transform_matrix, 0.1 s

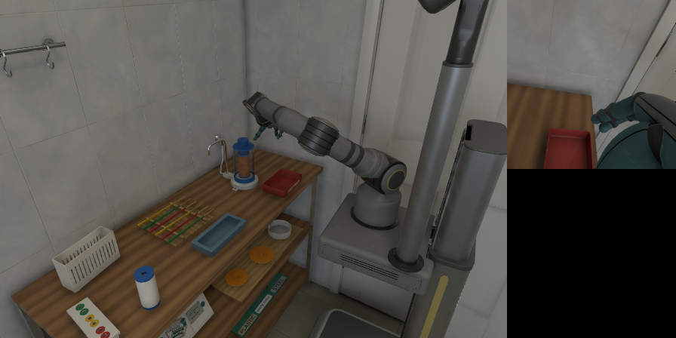R 520 -113 266, 42 -14 -90, -49 -87 -9, 81, tips 13 -10 103, 18 89 104, 3 90 105. Base. Camera -74 933 783, 47 -74 -48, -85 -52 -2
matrix: 0.766 -0.486 0.420 0.520 -0.474 -0.869 -0.142 -0.113 0.434 -0.090 -0.897 0.266; gripper: 0.081; thumb: 0.013 -0.010 0.103; index: 0.018 0.089 0.104; middle: 0.003 0.090 0.105
base: 0.000 0.000 0.000

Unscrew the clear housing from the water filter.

matrix: 0.799 -0.425 0.426 0.530 -0.387 -0.905 -0.176 -0.079 0.460 -0.025 -0.887 0.273
